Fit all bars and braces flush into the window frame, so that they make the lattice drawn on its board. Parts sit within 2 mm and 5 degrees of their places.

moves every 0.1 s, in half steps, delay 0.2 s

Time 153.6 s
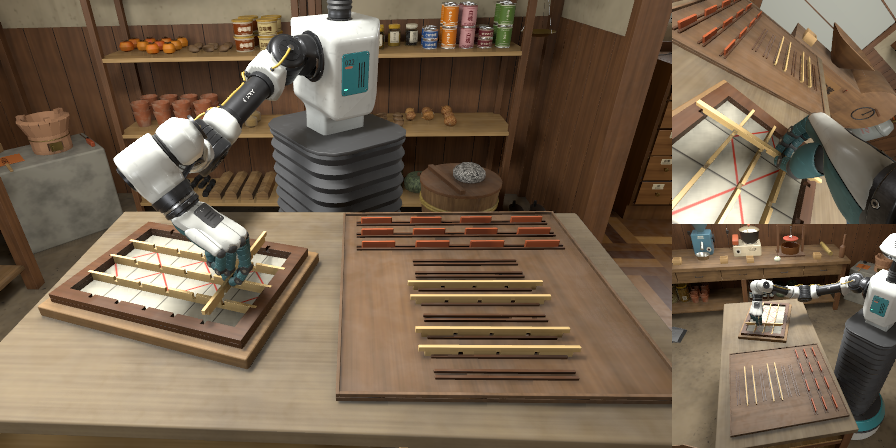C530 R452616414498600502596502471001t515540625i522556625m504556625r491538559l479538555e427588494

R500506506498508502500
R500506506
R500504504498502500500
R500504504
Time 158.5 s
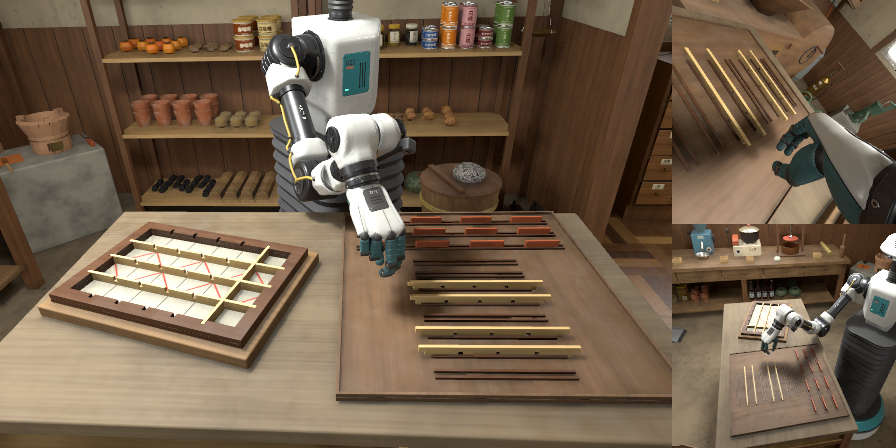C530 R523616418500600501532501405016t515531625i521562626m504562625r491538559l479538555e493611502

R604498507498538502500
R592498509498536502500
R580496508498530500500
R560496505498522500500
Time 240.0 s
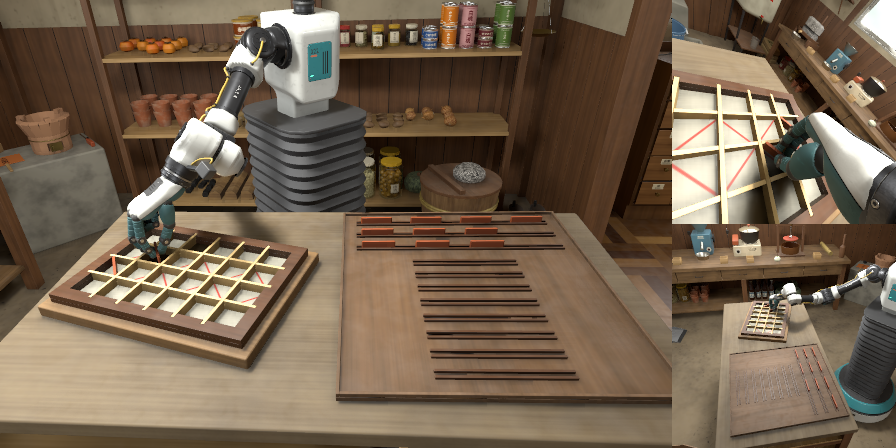C530 R410622444495600492415492448000t516541624i522557625m505555624r491538559l479538555e420602537

R500504502
hold
hold
hold
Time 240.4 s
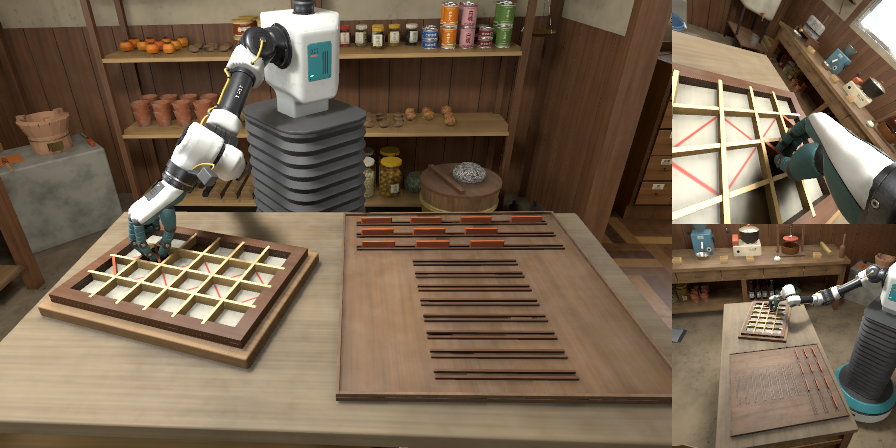C530 R410623444494600493415491448000t516541624i522557625m505555624r491538559l479538555e422603537

Rt500495500i500503500m500503500
Rt501496500
Rt502497499m501503500
Rt501495500i500502500m501503500
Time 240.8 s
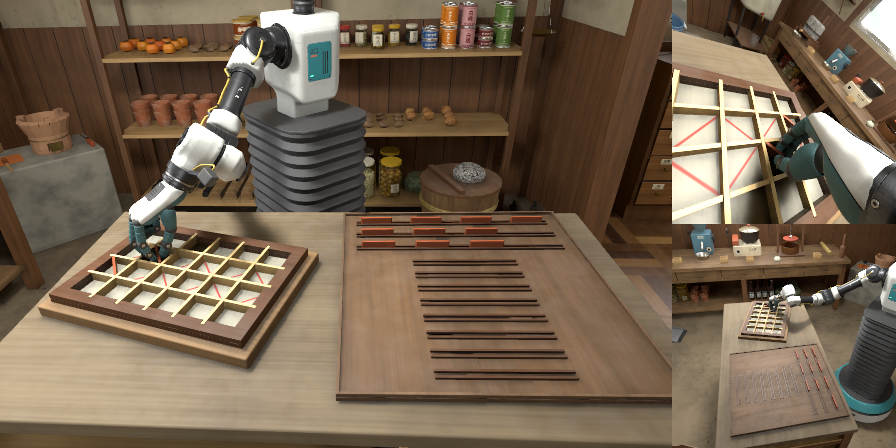C530 R410623444494600493415491448003t516539624i522558625m505556624r491538559l479538555e422603537

Rt499493501i500501500m500503501
Rt498494501i499500500m499501501
Rt498497501
Ri500499500m499499501
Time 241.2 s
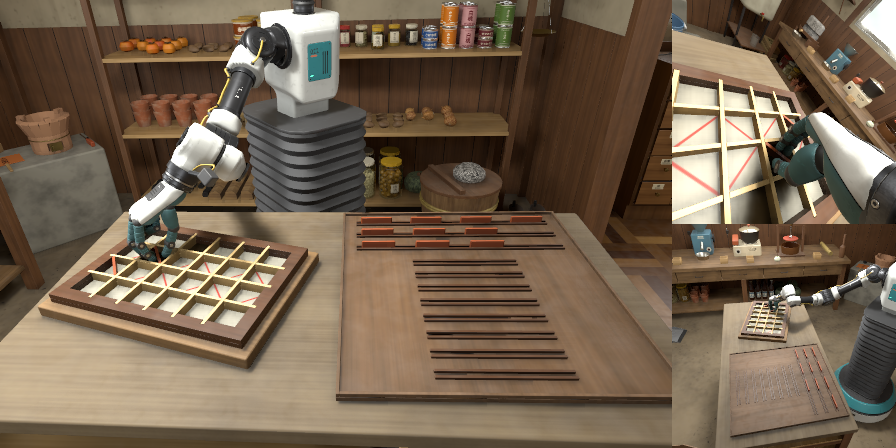C530 R410623444494600493415491448013t517533624i522561625m505560624r491538559l479538555e422603537

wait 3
R502478504
R504462502500500498500
R518454495504500496500
R535460490508500492500
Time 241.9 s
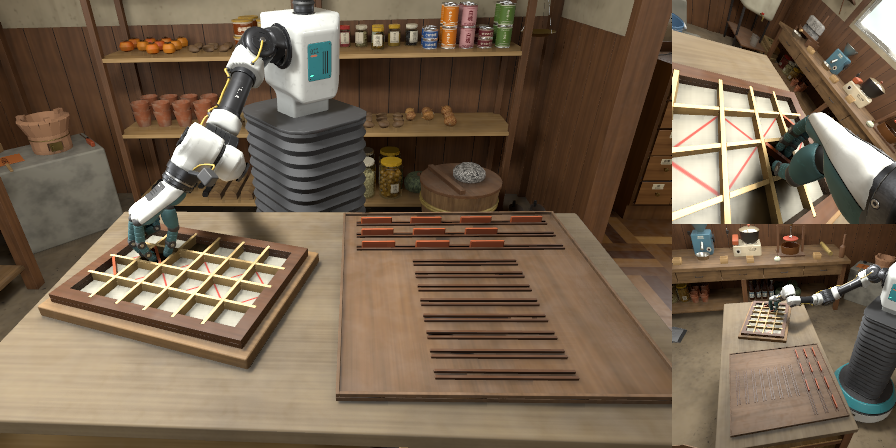C530 R410623444494600493415491448014t515531625i521560625m504559625r491538559l479538555e422603537

R543474488510500493500
R537486490508500492500
R522496497
R508498500502500498500
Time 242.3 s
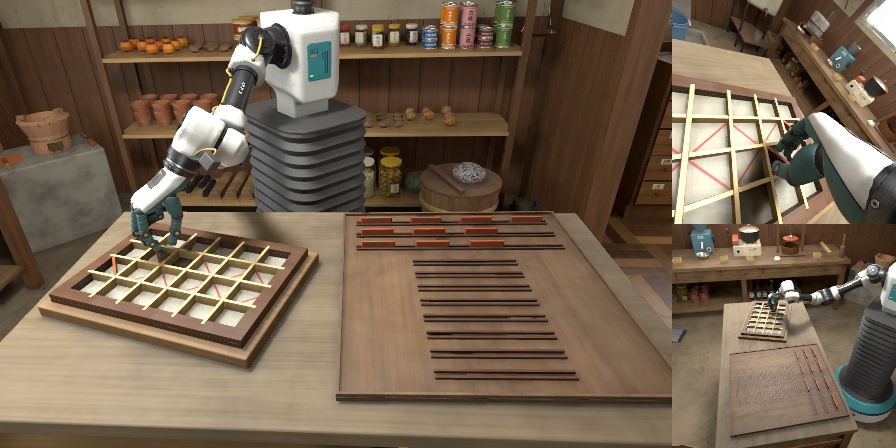C530 R415616442498600498415497447014t515531625i521560625m504559625r491538559l479538555e429598532

R500496504
hold
hold
B500500502
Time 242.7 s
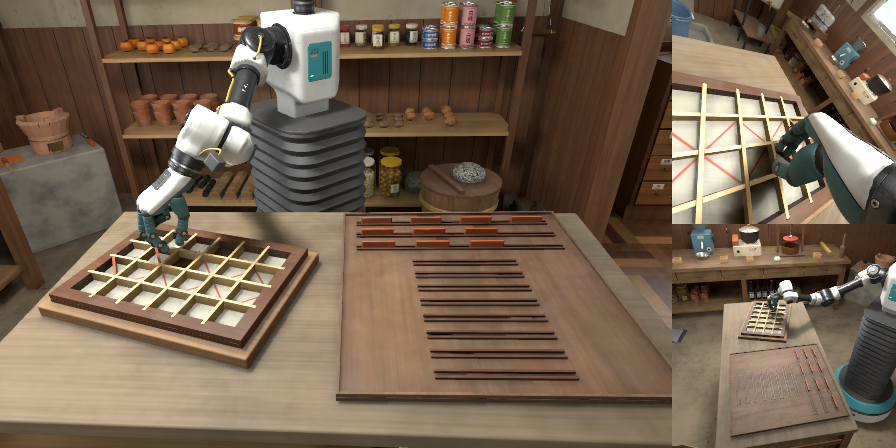C530 R418616441500600500415500447014t515531625i521560625m504559625r491538559l479538555e433596530

B500500509
B500500519
B500500530
B500500540
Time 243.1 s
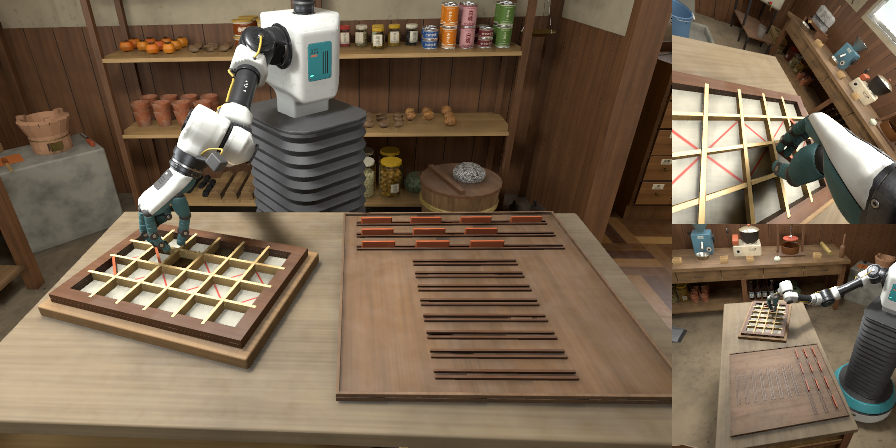C530 R420616441500600500415500447014t515531625i521560625m504559625r491538559l479538555e434596530

B500500549
B500500557
B500500565
B499499571
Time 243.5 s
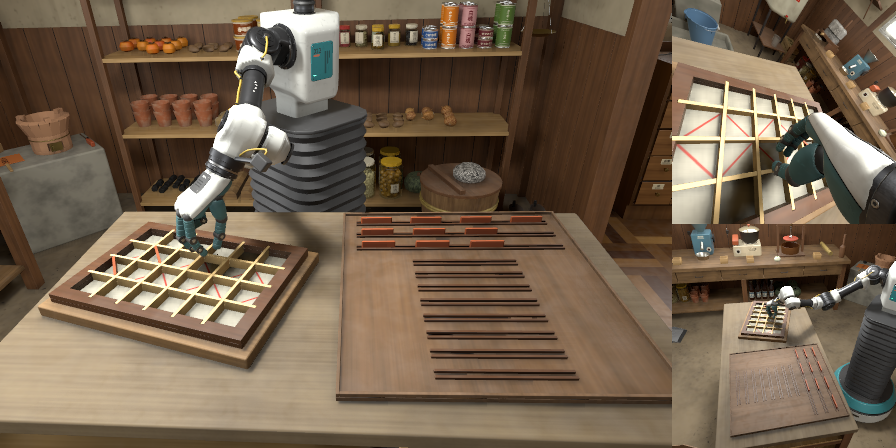C530 R441616436500600500422500438014t515531625i521560625m504559625r491538559l479538555e445596526

B499499577
B499500581
B500500583
B500500584
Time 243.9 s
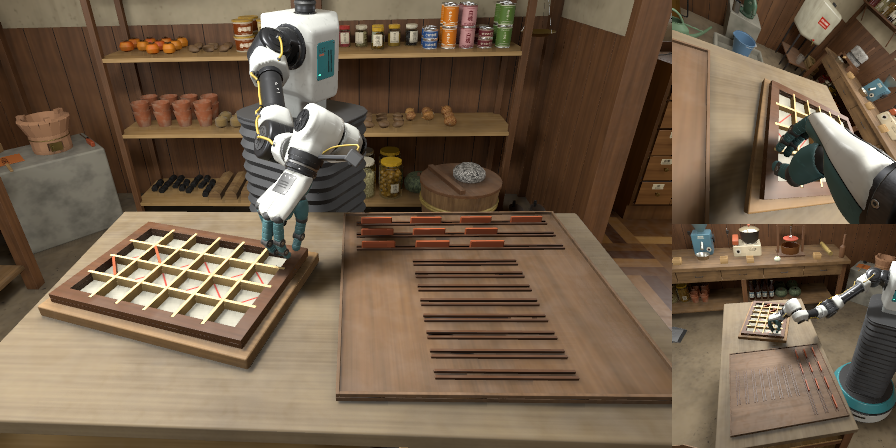C530 R481616433500600500436500423014t515531625i521560625m504559625r491538559l479538555e467596522

B500499585
B500500584
B500500580
B500500576
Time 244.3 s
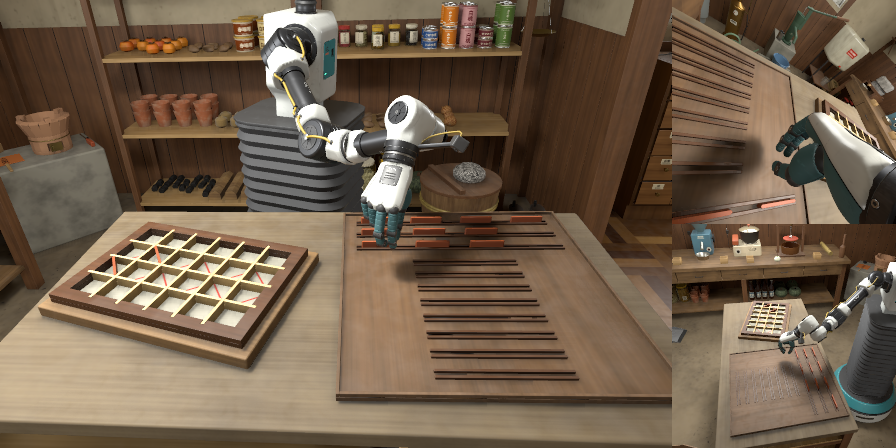C530 R529616440500600500456500410014t515531625i521560625m504559625r491538559l479538555e494596523

B499499571
B499500565
B500500557
B500500548
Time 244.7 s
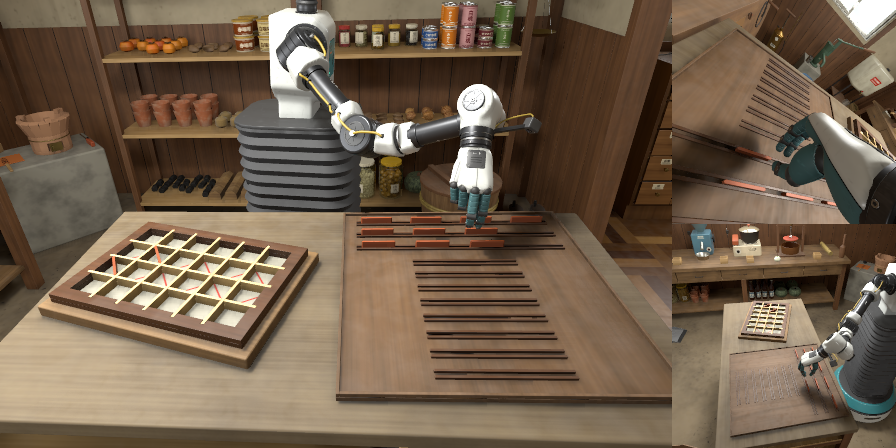C530 R571616456500600500477500403014t515531625i521560625m504559625r491538559l479538555e518596529

B500500539
B500500530
B500500519
B500500509
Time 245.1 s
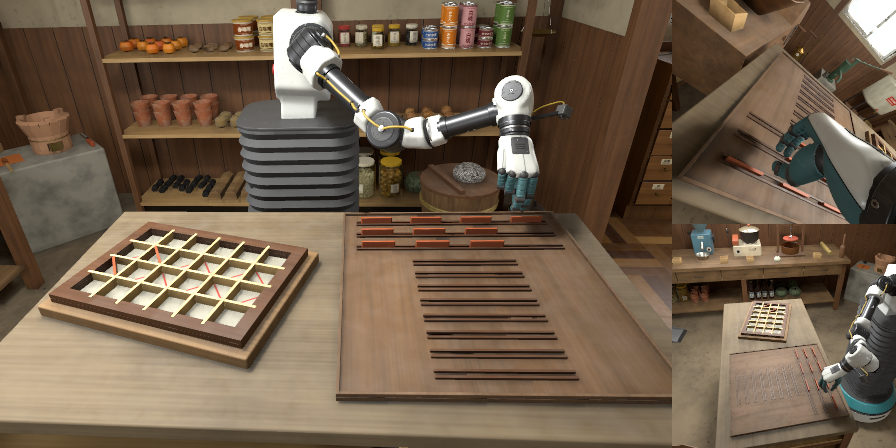C530 R595616472500600500491500400014t515531625i521560625m504559625r491538559l479538555e533596537

hold
hold
hold
hold
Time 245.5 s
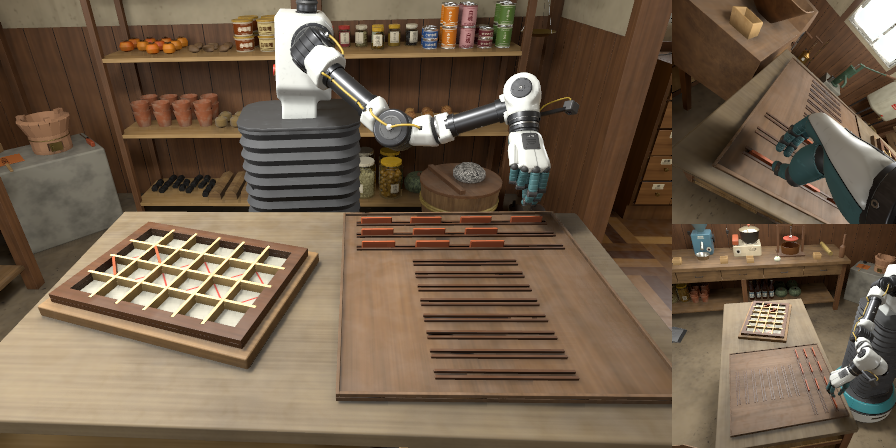C530 R601616476500600500495500400014t515531625i521560625m504559625r491538559l479538555e536596539

R500508502
R504522502
R506540502
R506544502
R504540502
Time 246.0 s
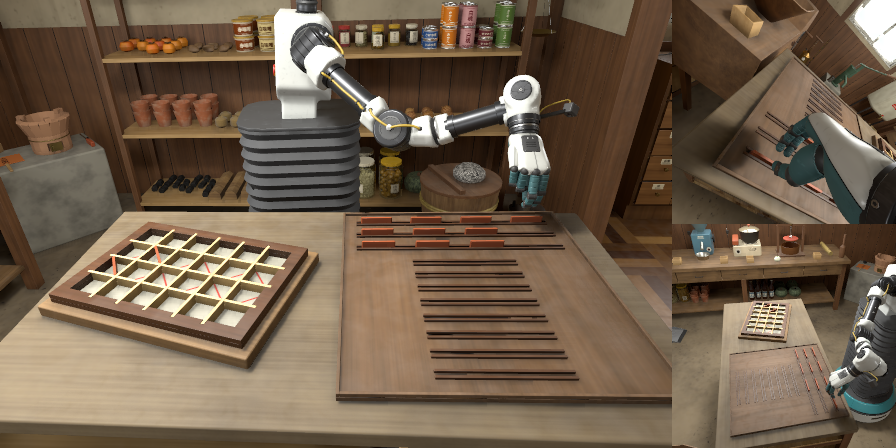C530 R601618476500600500495500400014t515531625i521560625m504559625r491538559l479538555e536597539

R500528502
R498514504
hold
R498496502
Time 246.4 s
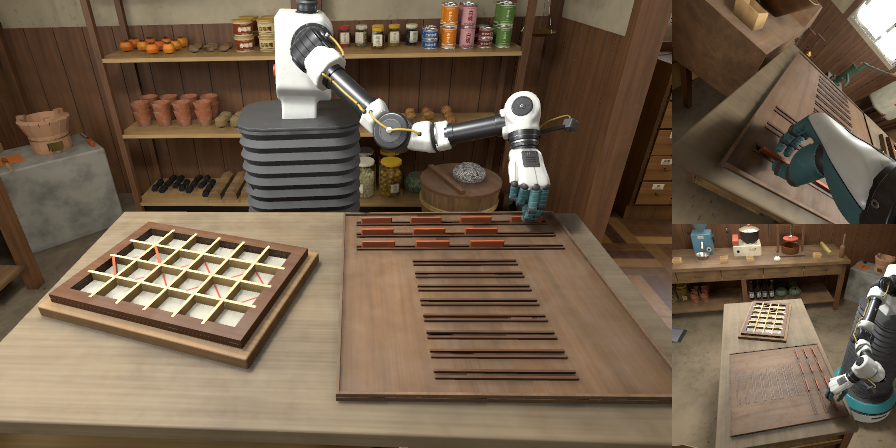C530 R603626476500600500495500400014t515531625i521560625m504559625r491538559l479538555e536599541

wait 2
Rt500507500i500496500m500494498
hold
Rt500508499i500495499m500495498
Rt501508498i499494498m500495498
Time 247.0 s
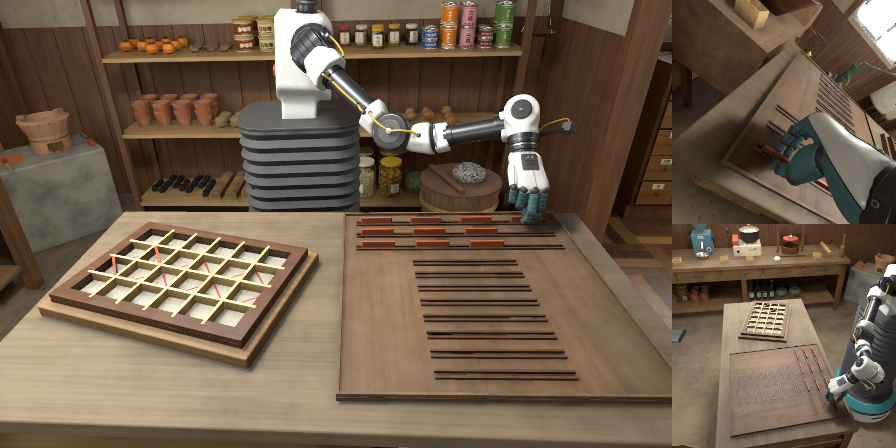C530 R603627476500600500495500400008t515534625i521558625m504556624r491538559l479538555e536599541

Rt501512496i499494497m501494497
Rt501512497i499494498
Rt501513496i500494498m501494497
Rt500513496
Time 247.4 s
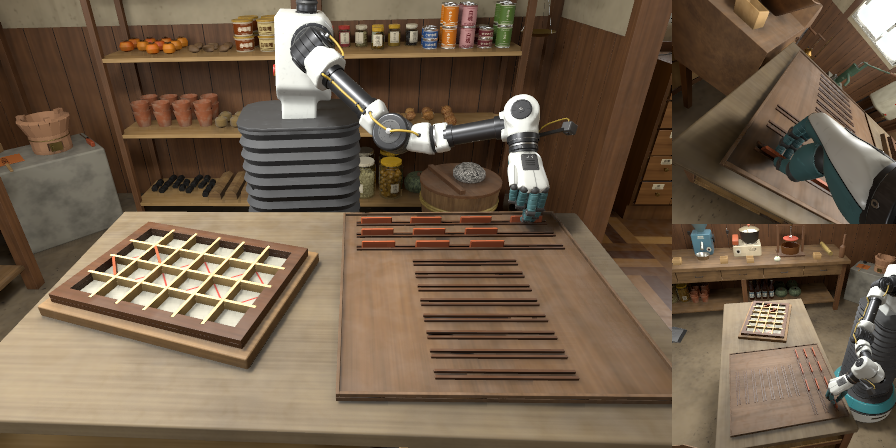C530 R603627476500600500495500400001t515538624i521554624m504554624r491538559l479538555e536599541

Rt500514496
Rt500514495
hold
hold
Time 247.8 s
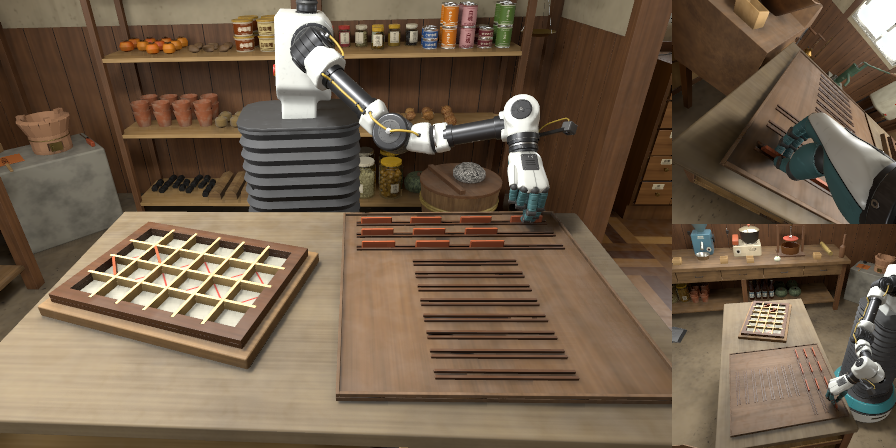C530 R603627476500600500495500400000t515539625i521554625m505554624r491538559l479538555e536599541

R498480502
R496462502
R490440493500502494500
R481434485503504490500
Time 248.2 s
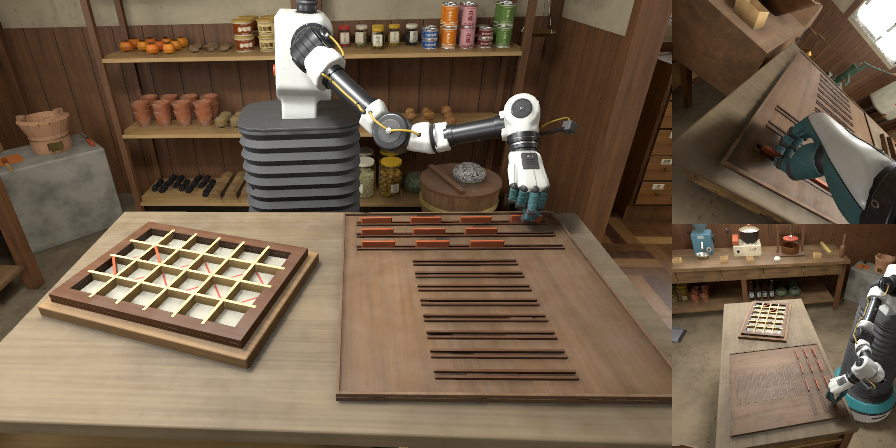C530 R603625476500600500495500400000t515539625i521554625m505554624r491538559l479538555e536599541

R470450470503508484500
R464476466505512482500
R468494468505512484500
R477496477503508488500
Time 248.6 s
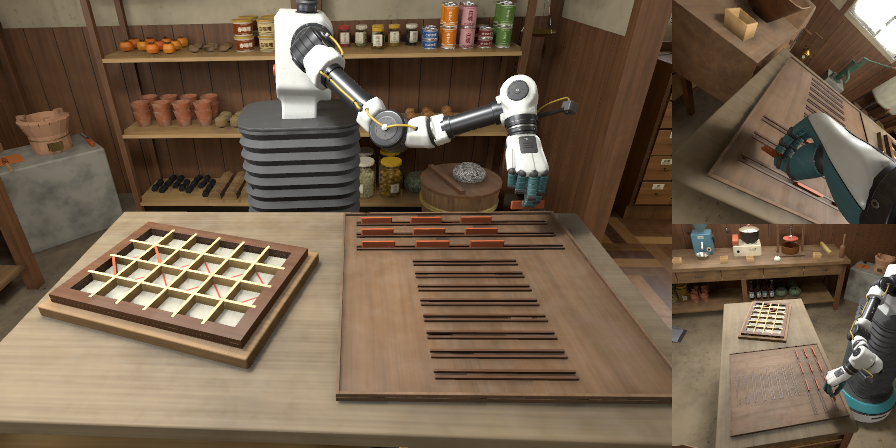C530 R599616472507600501491502400000t515539625i521554625m505554624r491538559l479538555e533596536

R487496489500504492500
hold
hold
hold
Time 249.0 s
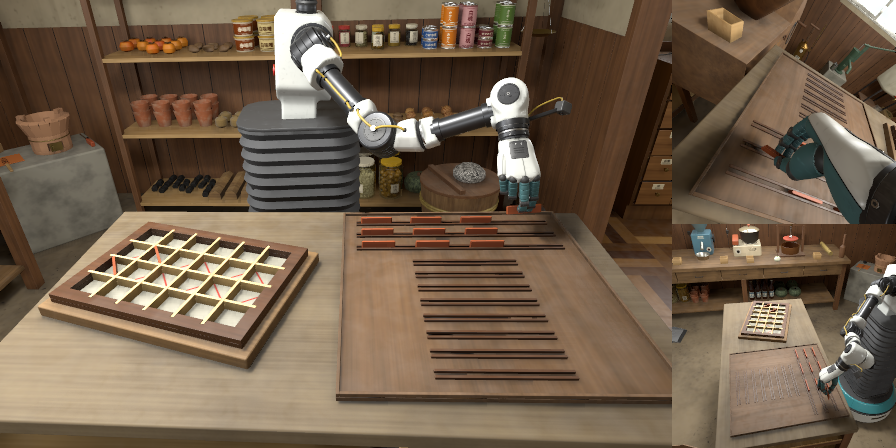C530 R596616468515599503486505401000t515539625i521554625m505554624r491538559l479538555e526596530

hold
hold
hold
R498496504
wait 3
B500500498
B500499491
B501498480
B501497469
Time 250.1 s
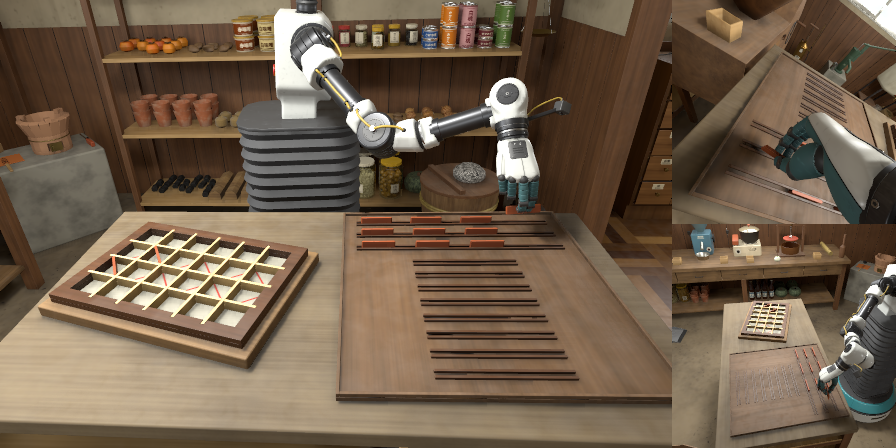C530 R595616467515599503486505401000t515539625i521554625m505554624r491538559l479538555e525596529

R498496500 B501496459
B502495449
B502494439
B502494433
